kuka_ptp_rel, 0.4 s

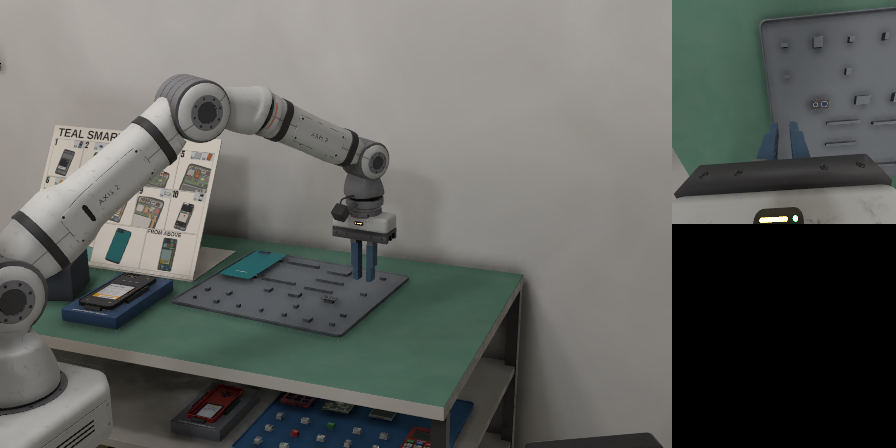R joints 30 50 67 0 63 -27, 648 -333 868, -1 0 -100, 4 100 0, 16. Torso joints 432. Base. Camera -952 -996 1539, 87 39 -31, 41 -91 -1

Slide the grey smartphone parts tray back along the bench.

PTP_REL {A1 1.12, A2 4.59, A3 -4.41, A4 0.03, A5 -0.17, A6 -1.13}
